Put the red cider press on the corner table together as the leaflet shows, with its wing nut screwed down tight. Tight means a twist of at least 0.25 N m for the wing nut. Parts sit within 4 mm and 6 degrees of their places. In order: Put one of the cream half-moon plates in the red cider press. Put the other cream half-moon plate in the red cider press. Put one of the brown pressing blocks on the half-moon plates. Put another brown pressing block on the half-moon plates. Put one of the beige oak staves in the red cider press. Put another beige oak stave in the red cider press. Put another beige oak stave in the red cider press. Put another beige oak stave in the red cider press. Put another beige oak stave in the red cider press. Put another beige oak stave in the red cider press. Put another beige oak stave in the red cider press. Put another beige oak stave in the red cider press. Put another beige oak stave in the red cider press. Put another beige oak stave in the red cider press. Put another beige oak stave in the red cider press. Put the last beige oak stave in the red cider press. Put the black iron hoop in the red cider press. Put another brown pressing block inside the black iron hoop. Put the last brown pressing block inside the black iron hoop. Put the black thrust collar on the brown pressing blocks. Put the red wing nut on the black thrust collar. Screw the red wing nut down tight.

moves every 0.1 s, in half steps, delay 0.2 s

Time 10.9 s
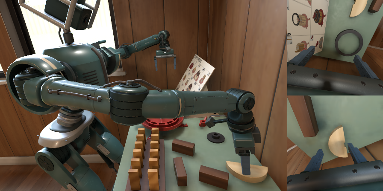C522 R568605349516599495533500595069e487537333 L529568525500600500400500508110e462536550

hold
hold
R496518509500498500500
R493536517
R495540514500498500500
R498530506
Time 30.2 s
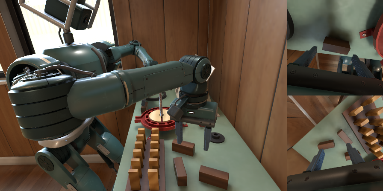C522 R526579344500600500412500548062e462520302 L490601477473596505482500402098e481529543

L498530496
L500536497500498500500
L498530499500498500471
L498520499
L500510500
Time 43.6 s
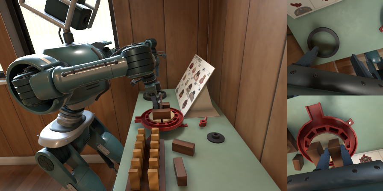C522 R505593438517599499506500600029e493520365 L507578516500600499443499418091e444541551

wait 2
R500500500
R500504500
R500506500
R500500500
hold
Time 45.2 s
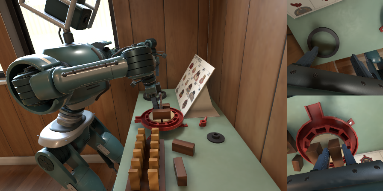C522 R505594438517599499506500600038e493520365 L507578516500600499443499418091e444541551

R481458496
R485464490499502502500
R484478464499502504500
R475494431500502507500
R472504404501502508500
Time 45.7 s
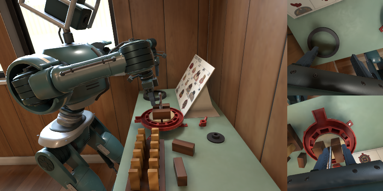C522 R502587437517599499506500600037e492516363 L507578516500600499443499418091e444541551

R473510388502502511489
R488512382501504513500
R508514381501504513500
R520512392499502512500
R524510407500502510500
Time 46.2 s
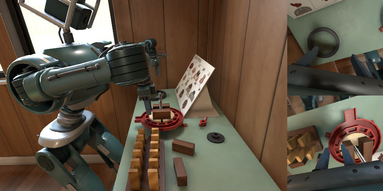C522 R496587411508600500509499600028e488516337 L507578516500600499443499418091e444541551

R521510432500502507500
R514512459499502504500
R507510480
R502504494
hold
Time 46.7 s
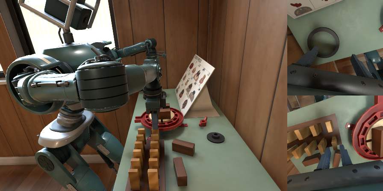C522 R502590389500600501511499599026e478520318 L507578516500600499443499418091e444541551

hold
R495512507497498500500e508500510
R489524512497496500500e511502515
R491528509500496500500
R496524502501498498474
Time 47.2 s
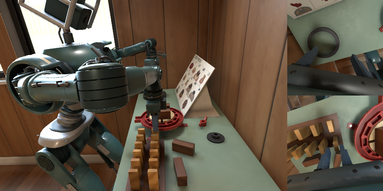C522 R501593389500600499510501599026e479520318 L507578516500600499443500418091e444541551

R500516500
hold
R500502500
hold
hold
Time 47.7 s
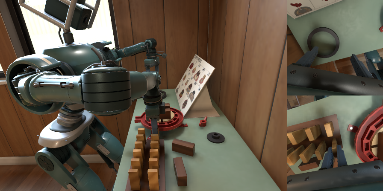C522 R500597390500600500509500600011e480522319 L507578516500600499443499418091e444541551

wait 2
R500474500
R500448500
R503434502500498500500
R511436508500490500500
R538454519499470502500
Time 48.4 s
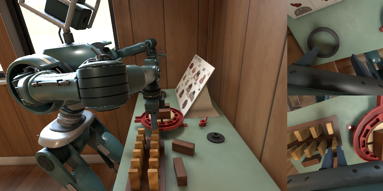C522 R500591390500600500509500600011e479520319 L507578516500600499443499418091e444541551

R563474535499448502500
R580484556502428501500
R581488572503416500500
R565488588501416498500
R545490595501422498500
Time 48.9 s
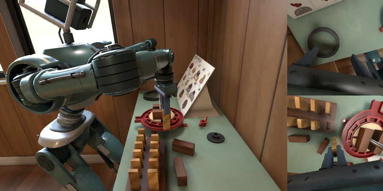C522 R515580400499600500464500593011e484517328 L507578516500600499443500418091e444541551

R528496581501438498500
R517504559501454498500
R509516533501474498500
R504524512
R500516503500498500500
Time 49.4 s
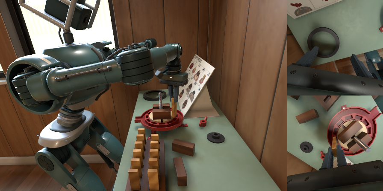C522 R525579420499600500418500557011e492519351 L507578516500600499443500418091e444541551

R500506500
hold
hold
hold
R500502497501502498500
R501504496
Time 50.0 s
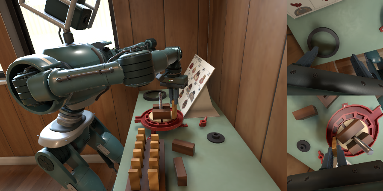C522 R525582421500600500417500555011e493521353 L507578516500600499443499418091e444541551

R502508497
R501510498
R500510500
R500510500
R500512500
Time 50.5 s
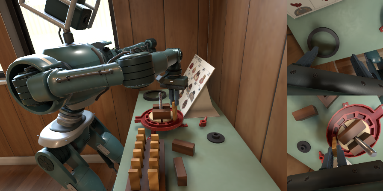C522 R525584420500600501417500556011e493522352 L507578516500600499443499418091e444541551

R500512500
R500510500
R500510500
hold
hold
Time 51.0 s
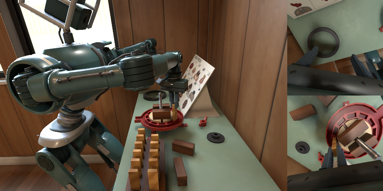C522 R525586420500600501417500556011e493524352 L507578516500600499443499418091e444541551

R500502500500500500510
R500502500500500500509
hold
hold
R500496500
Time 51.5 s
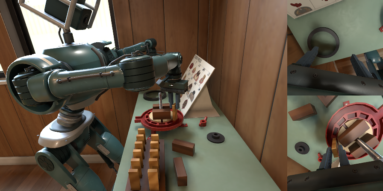C522 R525588420500600501417500556020e493524352 L507578516500600499443499418091e444541551

R500478500
R498458499
R493460495500504500500
R484472488500512500500
R460492470500530500500
